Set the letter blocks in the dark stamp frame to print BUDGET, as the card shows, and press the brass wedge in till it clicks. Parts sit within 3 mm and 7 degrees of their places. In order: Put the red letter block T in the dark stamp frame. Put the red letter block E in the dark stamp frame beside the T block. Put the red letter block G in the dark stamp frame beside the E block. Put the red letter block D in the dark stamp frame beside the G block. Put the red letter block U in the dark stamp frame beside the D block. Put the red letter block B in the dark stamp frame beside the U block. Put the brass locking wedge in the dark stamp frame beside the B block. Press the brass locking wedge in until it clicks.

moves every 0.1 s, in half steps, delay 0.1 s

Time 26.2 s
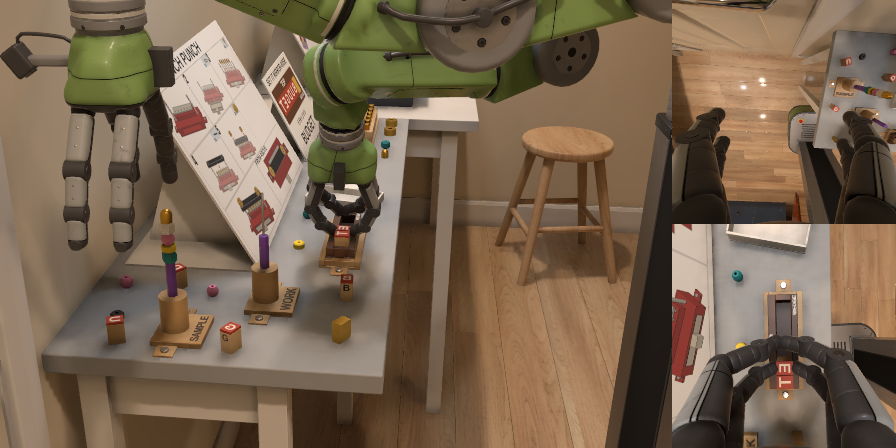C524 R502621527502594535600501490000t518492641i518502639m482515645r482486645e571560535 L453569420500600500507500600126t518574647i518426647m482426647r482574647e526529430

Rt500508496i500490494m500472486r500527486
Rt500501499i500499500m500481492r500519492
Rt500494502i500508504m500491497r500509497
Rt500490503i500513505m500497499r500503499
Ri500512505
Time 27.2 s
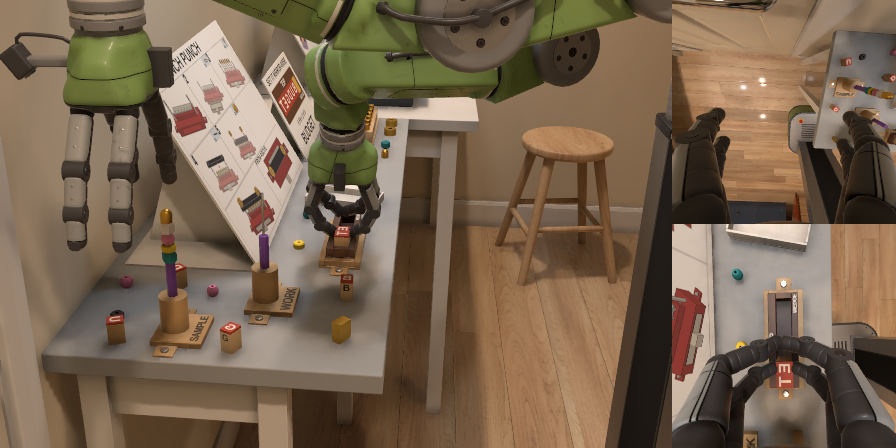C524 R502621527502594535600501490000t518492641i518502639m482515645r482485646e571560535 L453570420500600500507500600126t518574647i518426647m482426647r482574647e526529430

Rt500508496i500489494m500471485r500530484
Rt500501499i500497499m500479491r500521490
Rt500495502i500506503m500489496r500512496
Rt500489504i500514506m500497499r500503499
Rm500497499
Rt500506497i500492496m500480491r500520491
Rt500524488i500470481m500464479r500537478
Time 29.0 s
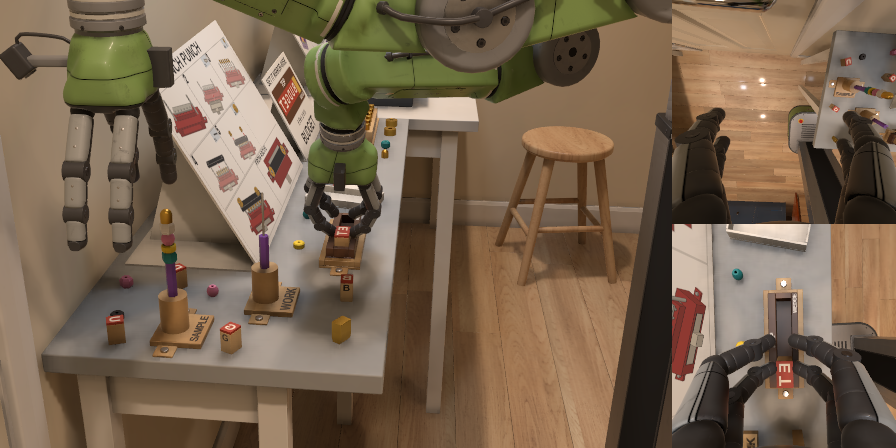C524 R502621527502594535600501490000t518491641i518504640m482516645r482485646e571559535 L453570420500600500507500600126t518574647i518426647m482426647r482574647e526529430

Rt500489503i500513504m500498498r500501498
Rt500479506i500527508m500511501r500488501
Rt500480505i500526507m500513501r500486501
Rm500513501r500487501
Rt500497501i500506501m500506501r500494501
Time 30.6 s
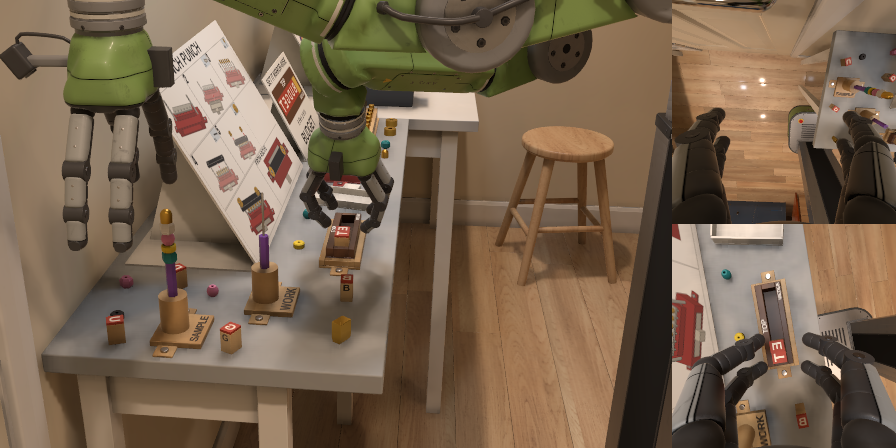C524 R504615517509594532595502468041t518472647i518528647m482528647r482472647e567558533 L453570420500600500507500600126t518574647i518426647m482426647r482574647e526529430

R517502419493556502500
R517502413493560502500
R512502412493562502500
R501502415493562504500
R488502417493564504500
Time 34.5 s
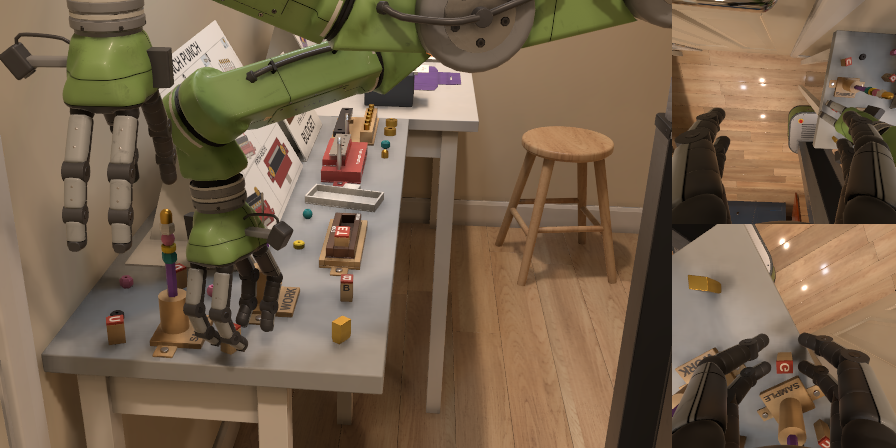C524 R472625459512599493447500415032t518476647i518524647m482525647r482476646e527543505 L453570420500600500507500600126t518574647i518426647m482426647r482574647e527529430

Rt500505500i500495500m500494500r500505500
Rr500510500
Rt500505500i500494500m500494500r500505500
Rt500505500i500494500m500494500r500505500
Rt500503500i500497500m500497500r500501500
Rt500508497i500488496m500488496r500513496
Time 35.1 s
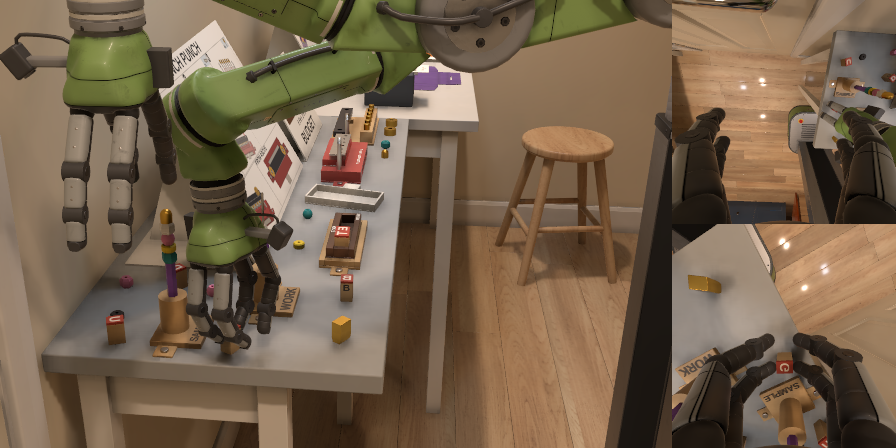C524 R472625459512599493447500415017t518484647i518516647m482517647r482483647e527543505 L453570420500600500507500600126t518574647i518426647m482426647r482574647e527529430

Rt500515493i500477489m500476488r500525489
Rt500519490i500473485m500470484r500530484
R503488503t500511495i500484492m500474487r500526487
R506468503t500502499i500496499m500483493r500518493
R513458507500494500500t500495502i500507503m500493498r500507498
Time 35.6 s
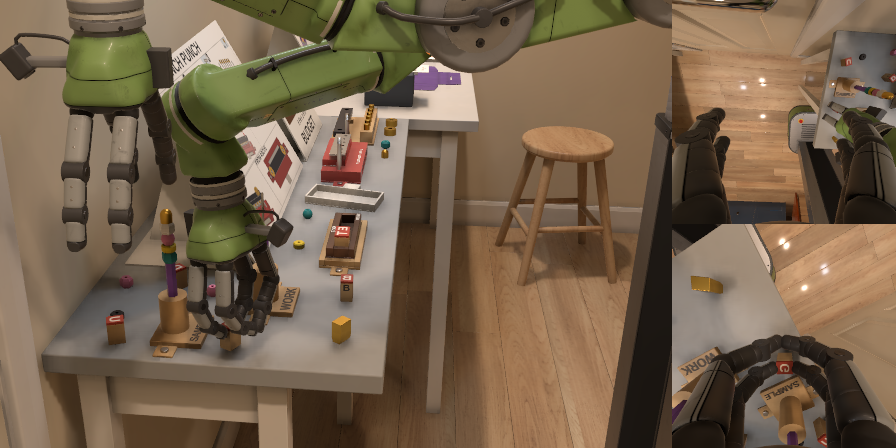C524 R472622459512599493447500415000t518492643i518504642m482515646r482485646e528543506 L453570420500600500507500600126t518574647i518426647m482426647r482574647e527529430

R526458516499482501500t500492503i500510504m500497499r500504499
R543466530497470500500i500509503
R560478541497460500500t500501499i500499499m500489496r500511496
R572486549497450500500t500509496i500488494m500481492r500519492
R579492556497444500500t500515492i500479489m500473486r500527486
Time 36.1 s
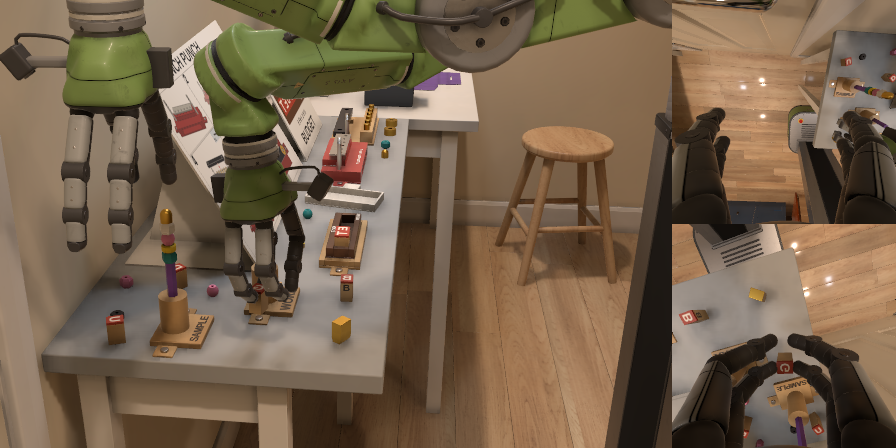C524 R485614467512599494475497403003t518489644i518508643m482516646r482485646e541549515 L453570420500600500507500600126t518574647i518426647m482426647r482574647e527529430

R579494559496440499500t500513494i500482491m500472486r500528486
R575496564496438499500t500506497i500491496m500476489r500523489
R566496569497436497500t500499501i500501501m500486495r500514495
R558496575497436497500t500492503i500511504m500496499r500503499
R544498581496436496500m500496499
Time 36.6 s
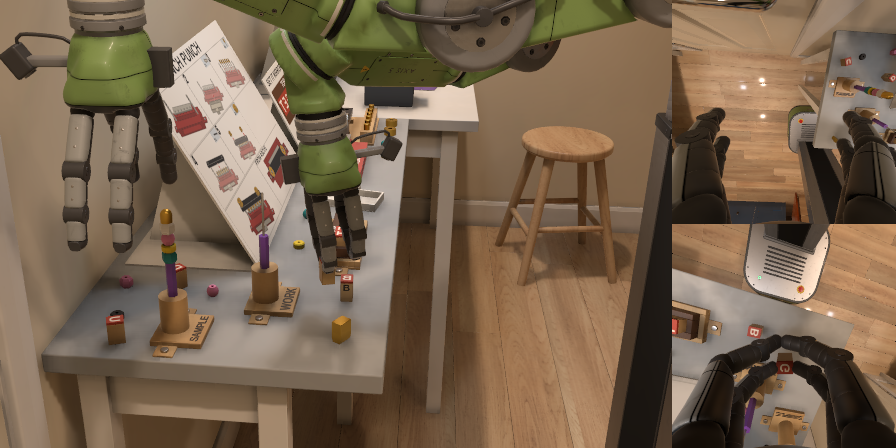C524 R503612485514599497532492406000t518490644i518506642m482516646r482485646e560553528 L453570420500600500507500600126t518574647i518426647m482426647r482574647e527529430

R531500586497434494500t500497501i500505502m500492497r500508497
R519500590499434496500t500507497i500490496m500482493r500518492
R506500595499436496500t500517492i500477488m500471485r500529485
R496500596499438496500t500519490i500474484m500466480r500534480
R489500598499438496500t500511494i500485491m500470484r500530484
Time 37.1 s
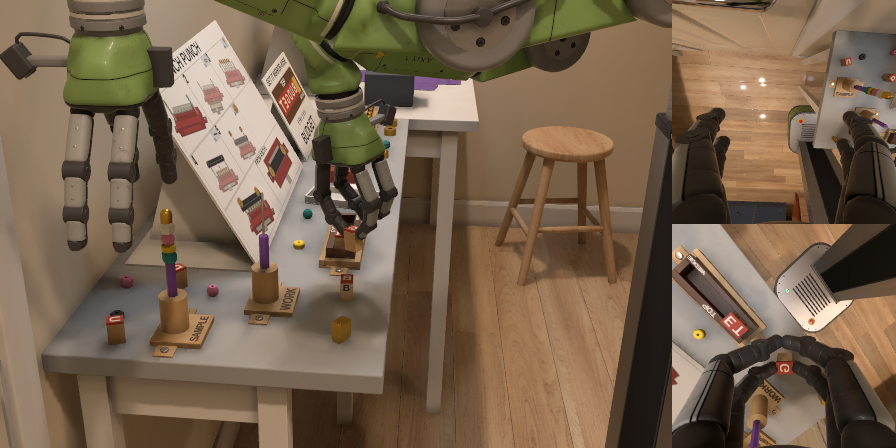C524 R506612510518598503579487441000t518493642i518503641m482515646r482485646e568555534 L453570420500600500507500600126t518574647i518426647m482426647r482574647e527529430

R485500594500442494500t500503498i500495497m500479491r500521490
R483502587501446496500t500496501i500504502m500489496r500511496
R484506574500452497500t500491503i500512505m500497499r500504499
R488508558501462499500r500504499
R492514537501474499500t500499501i500503501m500491497r500510497
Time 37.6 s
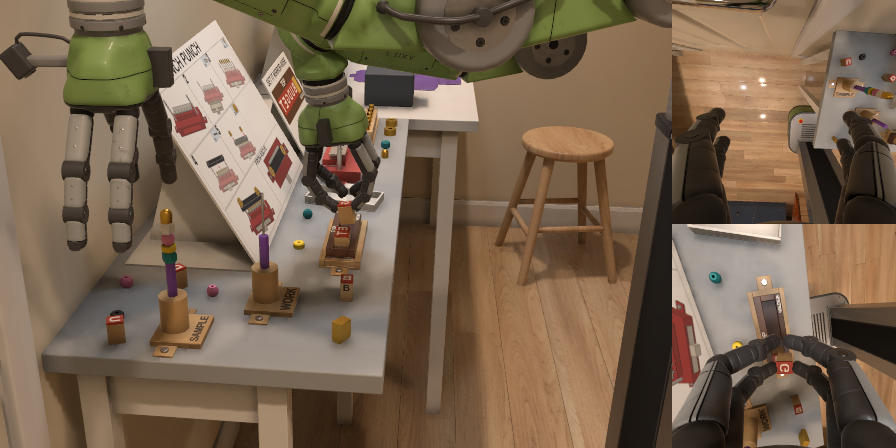C524 R502613531518598510597484483011t518485645i518512645m482517646r482484646e567557534 L453570420500600500507500600126t518574647i518426647m482426647r482574647e527529430

R496522518501484499500t500512495i500483492m500476490r500524489
R500520506503492500500t500523488i500468480m500463478r500537477
Rt500523487i500469479m500459474r500540473
Rt500514492i500480488m500464479r500536479
R501500501t500508496i500489494m500472486r500527486
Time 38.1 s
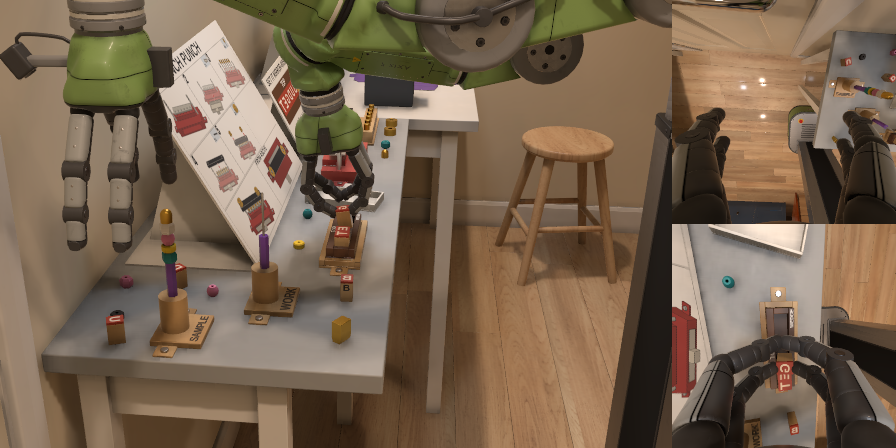C524 R501616533518598512598483490000t518493642i518503640m482515646r482486645e567558533 L453570420500600500507500600126t518574647i518426647m482426647r482574647e527529430

Rt500501499i500498499m500481492r500518492
Rt500494502i500508503m500491497r500509497
Rt500490503i500513505m500497499r500503499
hold
R501500499t500504498i500495497m500483493r500517493
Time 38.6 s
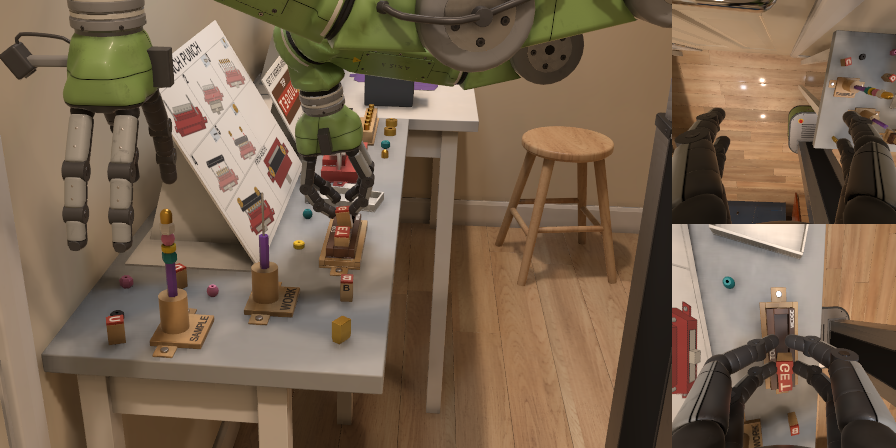C524 R501617534518598512598483490014t518484645i518514645m482517646r482484646e567558533 L453570420500600500507500600126t518574647i518426647m482426647r482574647e527529430

Rt500519491i500474486m500468483r500532483
Rt500529483i500461473m500455469r500544469
Rt500521487i500471479
Rt500515492i500480488m500462477r500537477
Rt500508495i500489494m500470484r500529484
Rt500502499i500498499m500479491r500521491
R503502497t500495502i500507503m500488496r500512496
R501506496500500503500t500490504i500515506m500497499r500503499
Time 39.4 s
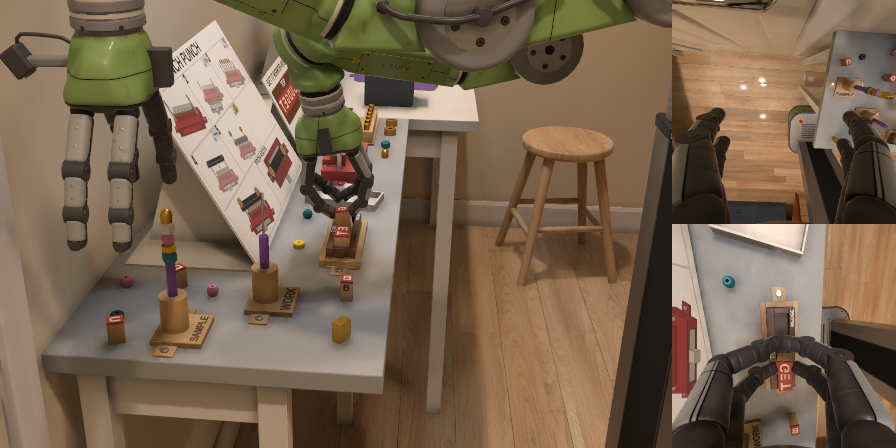C524 R501617533518598512598483490000t518491642i518504640m482515646r482485646e567558533 L453570420500600500507500600126t518574647i518426647m482426647r482574647e527529430

R501508496i500513505
R500506497t500504498i500495497m500482492r500518492
R499504499t500520490i500473485m500467482r500533481
R497502500t500529483i500461473m500455469r500545469
R501504499502500507500t500521487i500472480r500544469
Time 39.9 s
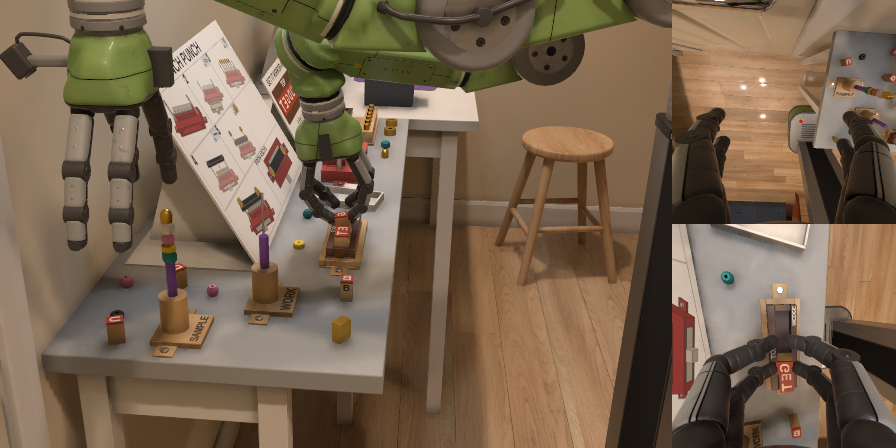C524 R501619532517598512598484490000t518493641i518503639m482515646r482486645e567559533 L453570420500600500507500600126t518574647i518426647m482426647r482574647e527529430

R507508498502500516500t500514492i500481488m500462477r500537477
R510510498502500518500t500508495i500489494m500470484r500529484
R511510497503500520500t500501499i500498500m500478491r500521491
R507510496502500516500t500494502i500507504m500488496r500512496
R504508496500498508500t500489504i500515506m500497499r500503499
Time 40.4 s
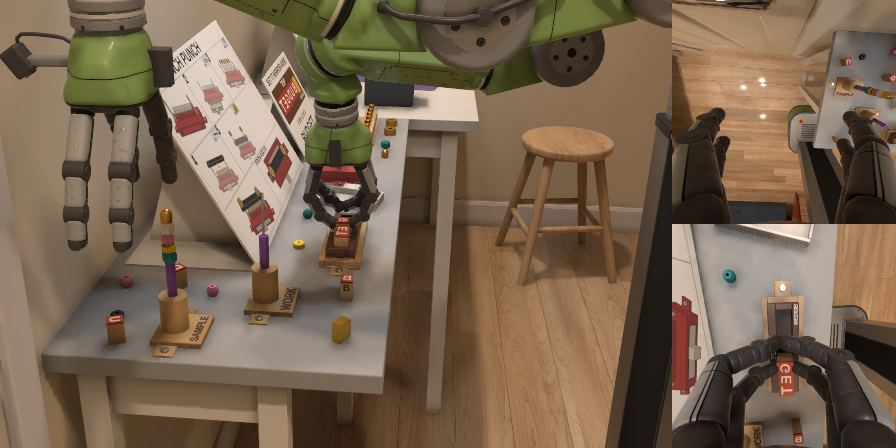C524 R502621532503599515599498490000t518491641i518503640m482516646r482486646e577559535 L453569420500600500507500600126t518574647i518426647m482426647r482574647e527529430

Rm500496499
Rt500506498i500494497m500480492r500519492
Rt500522489i500471483m500464480r500535480
Rt500530482i500461472m500455468r500544468
Rt500520488i500472480m500455469r500543469
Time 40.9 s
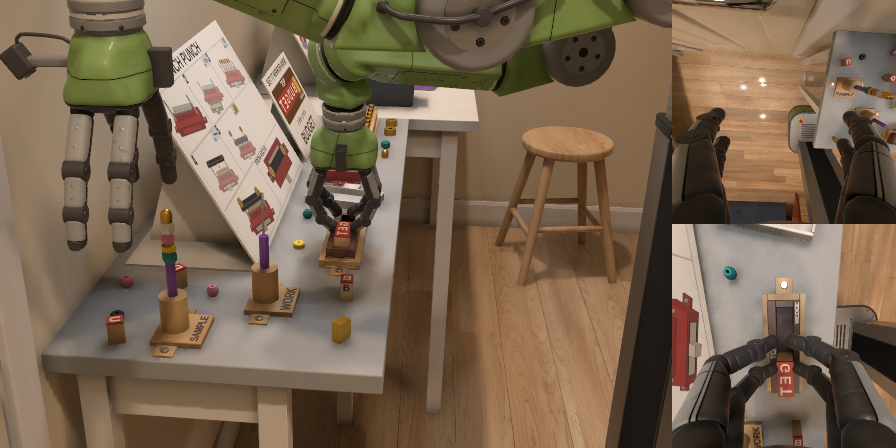C524 R502622531501599514600500490000t518493641i518503639m482516646r482486646e577559535 L453570420500600500507500600126t518574647i518426647m482426647r482574647e526529430

Rt500515492i500480487m500460475r500539475
Rt500508496i500488494m500468483r500531483
Rt500502498i500496498m500476489r500523489
Rt500495502i500505503m500486495r500514495
Rt500489504i500515506m500496499r500504499
Rt500489504m500496499r500503499
Rt500501499i500499499m500485494r500514494
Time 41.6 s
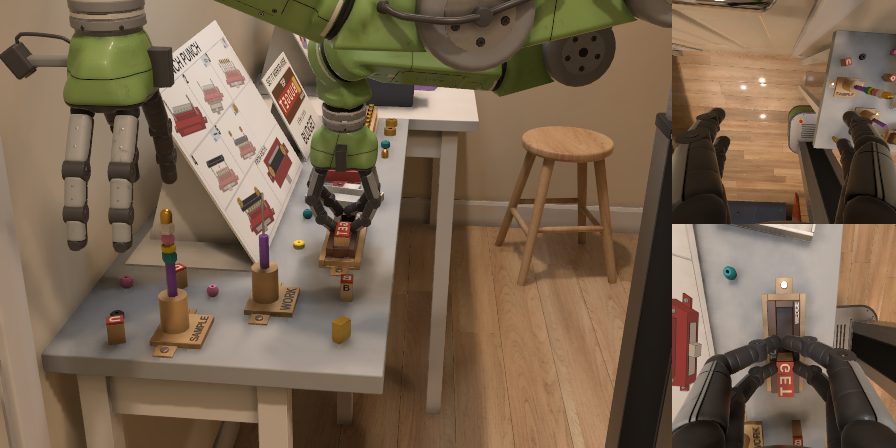C524 R502622531501599514600500490010t518485644i518511643m482517646r482485646e577559535 L453570420500600500507500600126t518574647i518426647m482426647r482574647e527529430

Rt500519491i500475486m500468483r500531483
Rt500531482i500460472m500455468r500544468
Rt500523486i500469478
Rt500516491i500479486m500460474r500540474
Rt500509495i500487493m500467482r500532482
Rt500503498i500495498m500475488r500524488
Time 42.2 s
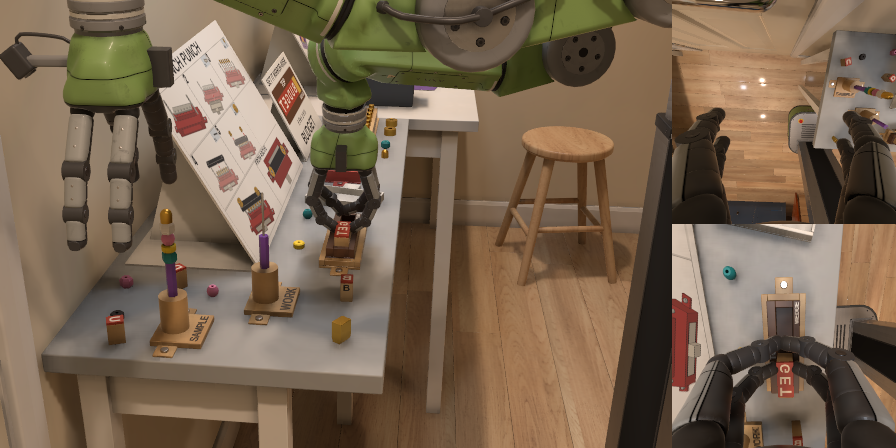C524 R502622531501599514600500490000t518492641i518503639m482515645r482486645e577559535 L453570420500600500507500600126t518574647i518426647m482426647r482574647e527529430

Rt500496501i500504502m500484494r500515494
Rt500490504i500513506m500494499r500505499
Rt500490504i500515506m500497499r500503499
Rt500501500i500499500m500484494r500515494
Rt500519491i500476486m500467482r500533482
Rt500530482i500461472m500455468r500545468
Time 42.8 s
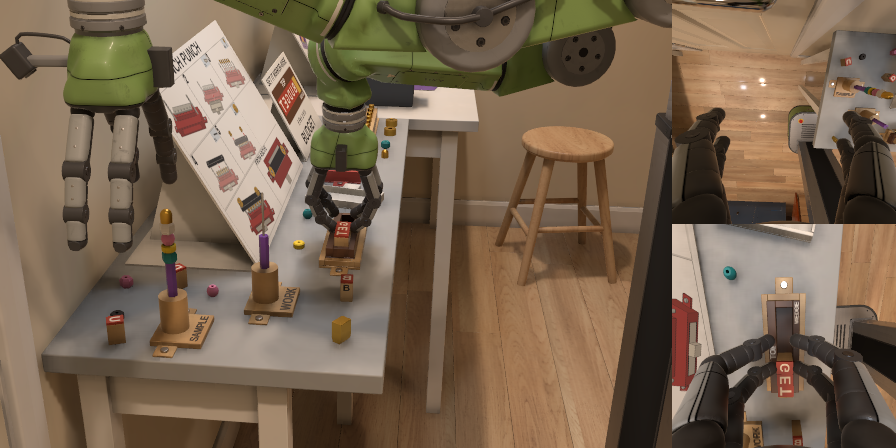C524 R502622531501599514600500490009t518486643i518511643m482516646r482485646e577559535 L453570420500600500507500600126t518574647i518426647m482426647r482574647e527529430

Rt500523487i500470479m500456469r500544469
Rt500516491i500479486m500460474r500540474
Rt500509495i500487493m500467482r500532482
Rt500502498i500495498m500476488r500524488
Rt500496501i500504502m500485494r500515494
Rt500494503i500508504m500488496r500511496 L501500504t500496500i500504500m500504500r500496500
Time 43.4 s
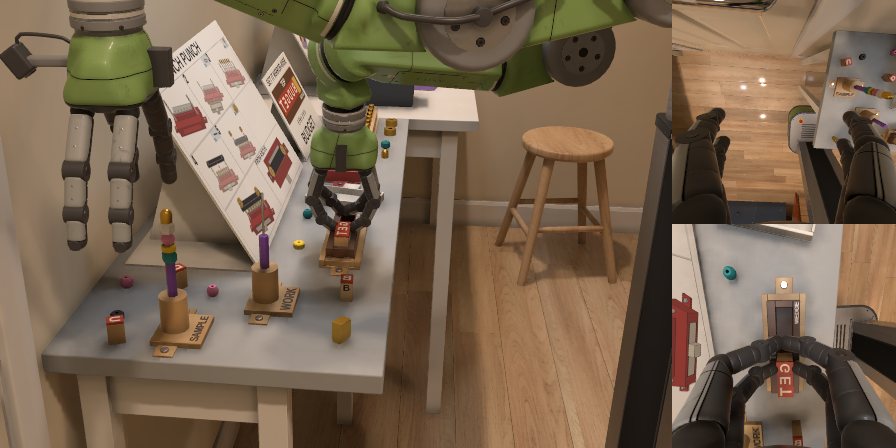C524 R502622531501599514600500490000t518492641i518503639m482516646r482486646e577559535 L453570420500600500507500600126t518574647i518426647m482426647r482574647e527529430

Rt500489503i500514505m500495498r500504498 L500502514500504503500t500490500i500510500m500510500r500490500
R503498500t500484504i500520506m500506500r500493500 L501504525500506506500t500488500i500512500m500512500r500488500
Rt500483503i500521504m500511500r500487500 L499506535500508506500t500490500i500511500m500511500r500489500
R501494501m500512501r500487501 L498506542502510507500t500493500i500511500m500511500r500489500
R501478501t500495501i500507501m500508501r500491501 L498508548502512507500t500495500i500511500m500511500r500489500
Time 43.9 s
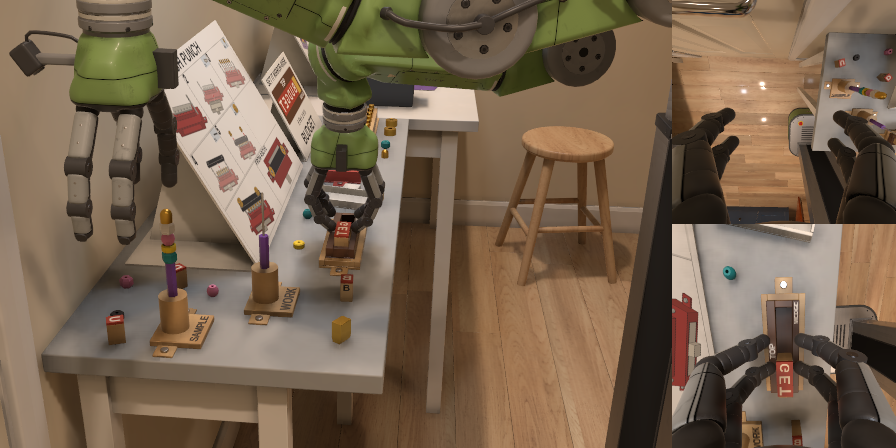C524 R502622531501599514600500490038t518472646i518526646m482523646r482477646e577559535 L452571426496600500512500599104t518560647i518440647m482440647r482560647e528532433

R504464507499504501500r500497500 L497510552502514510500t500495500i500511500m500511500r500489500
R510462527499508501500t500501500 L494512558502516510500t500494500i500511500m500511500r500489500
R518466548499512499500i500499500 L494512564503516511500t500493500i500511500m500511500r500489500
R525466569497518500500 L496512568503516511500t500492500i500511500m500511500r500489500
R531464586497524500500 L496514571504518513500t500491500i500512500m500512500r500488500
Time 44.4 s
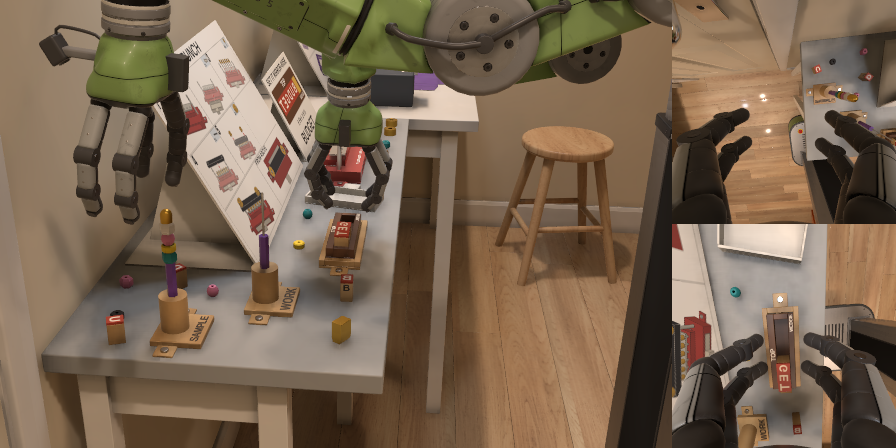C524 R504613539501599513599501483043t518470646i518530647m482528647r482472646e581558534 L450574442488599503526500597078t518551647i518457647m482457647r482543647e531537437

R537462600497528500500t500501501i500499500 L494514572506518511500t500491500i500512500m500512500r500488500
R540460608496528501500i500499500 L496514571506518511500t500491500i500511500m500511500r500489500
R545462612496528501500 L494514569504518513500t500491500i500505500m500505500r500495500
R547464612497528500500t500501500 L494514569507518513500t500488500i500504500m500504500r500496500
R552464611499526499500 L493514571507518513500t500498499i500505499m500505499r500495499
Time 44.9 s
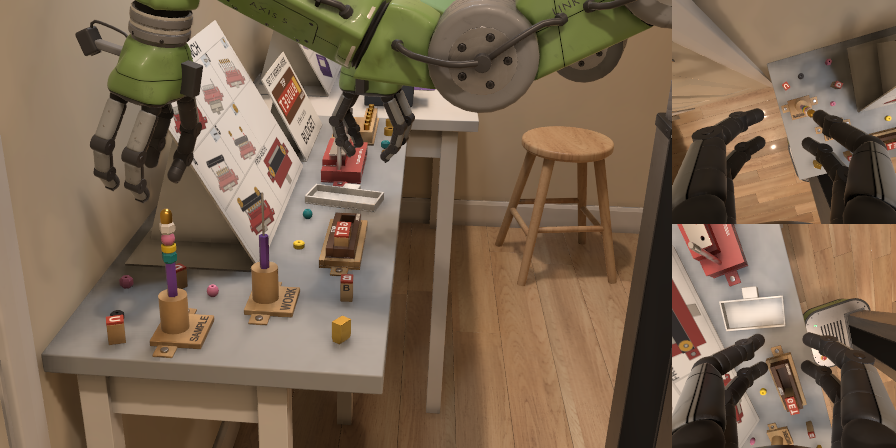C524 R515602567502600506591501459041t518471647i518529647m482528647r482472646e579556527 L448578462479597509542501591050t518537647i518470647m482470647r482530647e533542441

R555464611500526500500 L494514569506518511500t500489498i500519495m500519495r500481495
R556466612499526501500 L496514568507518510500t500496500i500500499m500500499r500500499
R559468612499524501500 L494512567509518511500t500491499i500507498m500507498r500493498
R562468612499522501500 L496512562507516510500t500500501i500491502m500491502r500509502
R562468609500522500500 L495512557507516510500
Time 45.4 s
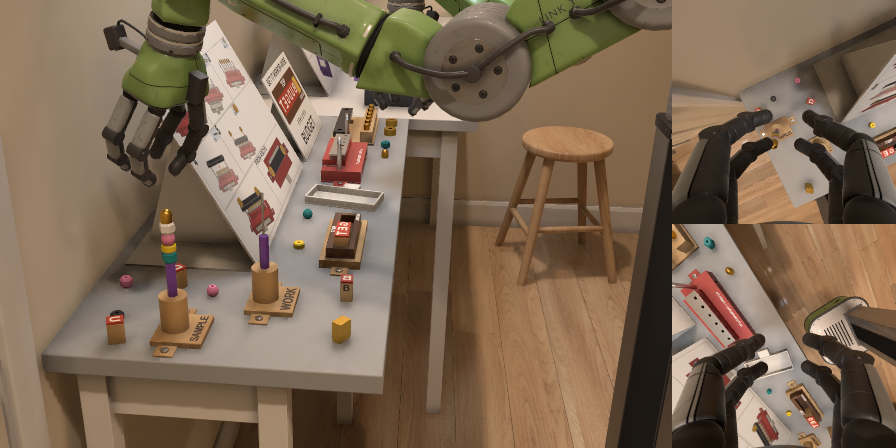C524 R529594597501600502579500439041t518472647i518529647m482528647r482472646e567554536 L445583481472594519556500583030t518526646i518479645m482479645r482521645e533545445

R562468606500522500500e476474574 L497510550507514510500i500493502m500493502r500507502e501508504
R559470601499522501500 L497510544507512507500
R551474588500518500500 L497508538506510506500
R542478571500514500500 L499508530504510504500
R529482550501512501500 L499504524504508504500
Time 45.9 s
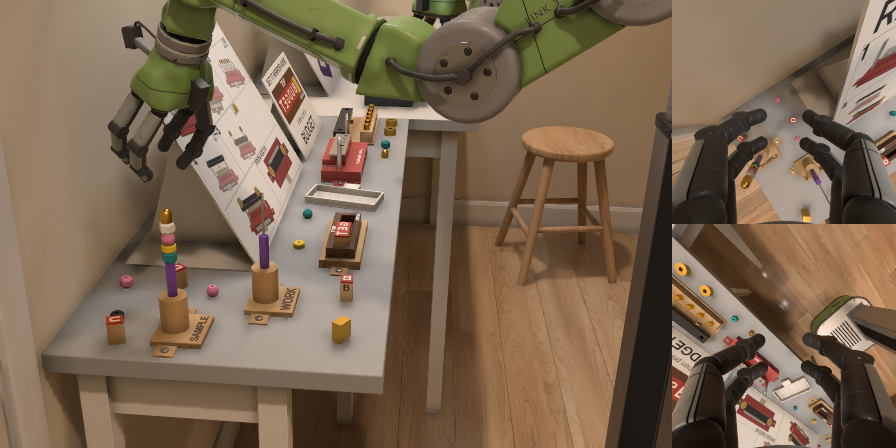C524 R544587624500600499566499425041t518472647i518529647m482528647r482472646e563547555 L444585495469591527565500576039t518527647i518473647m482473647r482527647e532546448

R519486532503508500500 L500502517504506504500
R512492514 L502500507
R504496501
hold
hold
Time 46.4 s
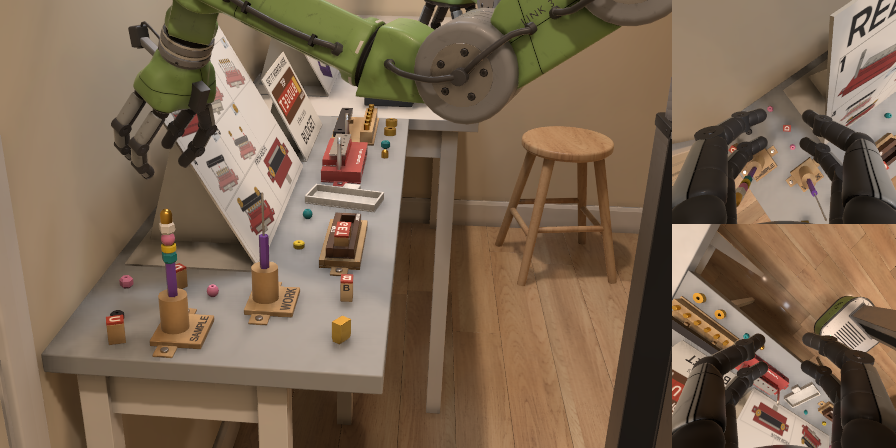C524 R548585630500600500562500422041t518472647i518529647m482528647r482472646e563546559 L444586498468590530568500573039t518527647i518473647m482473647r482527647e533546448

hold
hold
L501500496
R500498497
L501498496
hold
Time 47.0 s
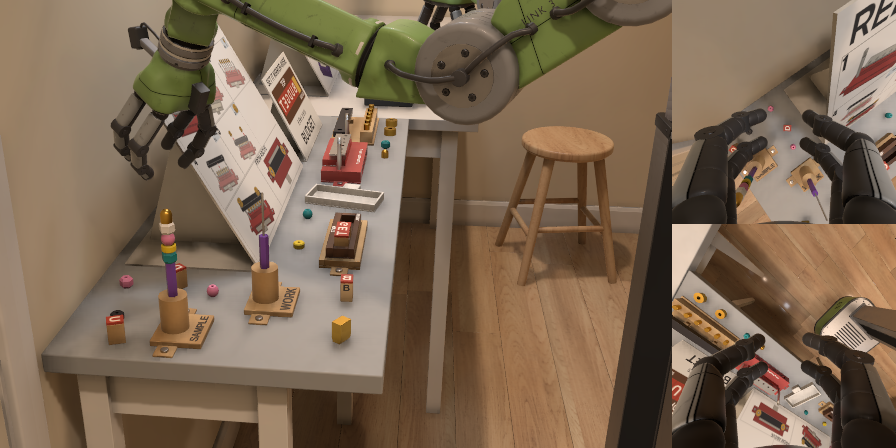C524 R548585630500600500562500422041t518472647i518529647m482528647r482472646e563547559 L444586498468590530568500573039t518527647i518473647m482473647r482527647e533546448

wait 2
R501502499 L501504499
R503514497e500504500 L501516499e500510500
R503524497e501512499 L503524497e500516500
R503522497e500518500 L503520497e500516500
R501514499e500516503 L503516497e500514500
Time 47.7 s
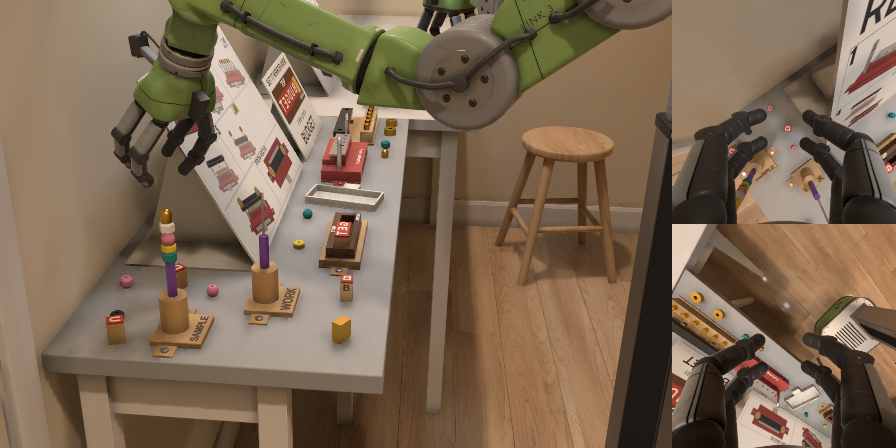C524 R548589630500600500562500422041t518472647i518529647m482528647r482472646e563549558 L444590498468590530568500573039t518527647i518473647m482473647r482527647e533549448

R501512499e500514503 L501514499e499514501
R501514499e500514503 L501514499e499514501
R503512497e500514503 L501512499e499514501
R501512496e499514501 L501512496e499514501
R500512497e500514503 L501512496e499514501
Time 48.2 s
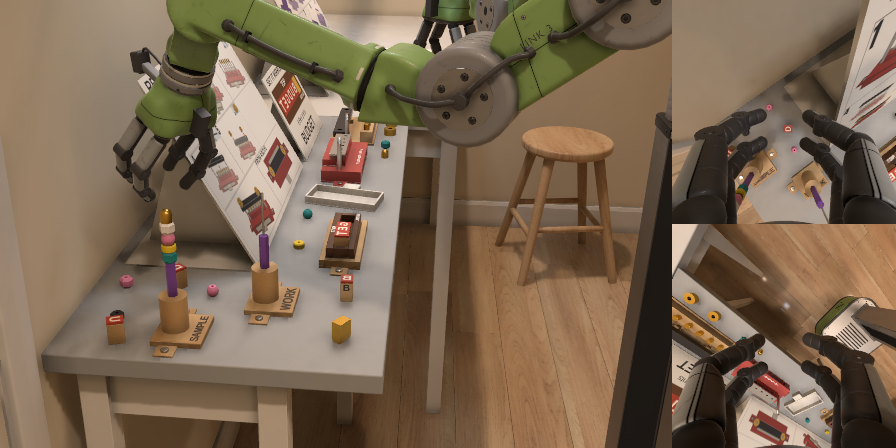C524 R548593630500600500562500422041t518472647i518529647m482528647r482472646e563553558 L444594498468590530568500573039t518527647i518473647m482473647r482527647e533553448

R501512499e500512503 L501512499e499514501
R501510499e500512503 L501510499e499514501
R503514497e500514503 L501512499e499514501
R503514497e500514503 L503514497e499514501
R503512497e500514503 L503514497e499514501
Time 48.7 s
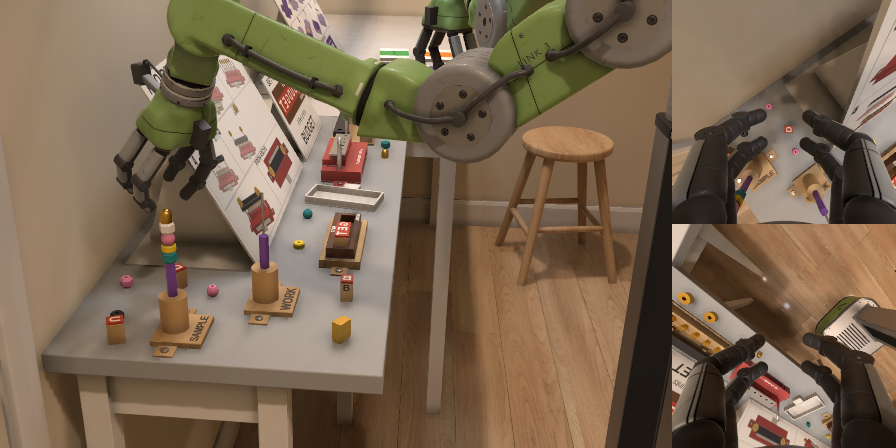C524 R548597630500600500562500422041t518472647i518529647m482528647r482472646e563557558 L443598498468590530568500573039t518527647i518473647m482473647r482527647e533557448

R501514499e500514503 L501514499e499514501
R501514499e500514503 L501514499e499514501
R501512499e500514503 L501512499e499514501
R501510499e500514503 L503512497e499514501
R501510496e500514503 L501512499e499514501
